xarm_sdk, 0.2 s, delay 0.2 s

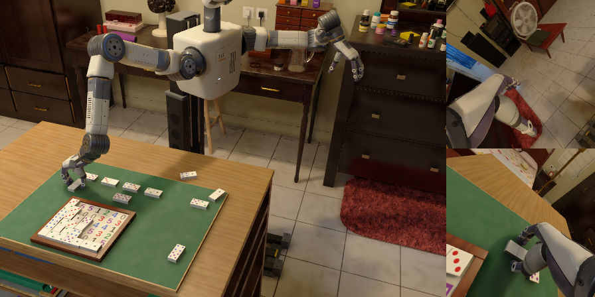R 0 -729 849, -3 0 -100, -97 -23 3, 45, tips 16 17 124, 24 76 125, 6 77 125, -9 40 65, -21 39 60. L 569 214 1110, 0 0 -100, -100 0 0, 96, tips 15 12 123, 21 -106 124, 4 -106 125, -13 -107 122, -28 -104 102. Base. Camera 1151 -1399 1814, -50 67 -55, 80 60 2
right.set_servo_cartesian([0.3, -729.0, 848.5, 178.0, 0.2, -76.7])
right.set_gripper_position(397)
right.move_thumb(15.5, 16.6, 124.2)
right.move_index(23.7, 76.2, 125.5)
right.move_middle(6.4, 76.6, 125.4)
right.move_ring(-9.5, 40.0, 65.5)
right.move_little(-21.4, 39.3, 59.8)
left.set_servo_cartesian([569.1, 214.3, 1110.0, -180.0, 0.0, -90.0])
left.set_gripper_position(850)
left.move_thumb(15.0, 12.0, 123.1)
left.move_index(21.1, -105.6, 124.2)
left.move_middle(4.0, -106.2, 125.3)
left.move_ring(-12.6, -106.9, 121.5)
left.move_little(-28.1, -104.4, 102.2)
base.move(0.0, 0.0, 0.0)

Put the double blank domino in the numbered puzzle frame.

right.set_servo_cartesian([0.4, -729.1, 848.5, 178.0, 0.2, -76.7])
right.set_gripper_position(280)
right.move_thumb(15.1, 22.5, 124.3)
right.move_index(23.7, 68.0, 125.5)
right.move_middle(6.4, 68.4, 125.4)
right.move_ring(-9.5, 40.1, 65.2)
right.move_little(-21.3, 39.4, 59.6)
left.set_servo_cartesian([569.3, 214.1, 1110.0, -180.0, 0.0, -90.0])
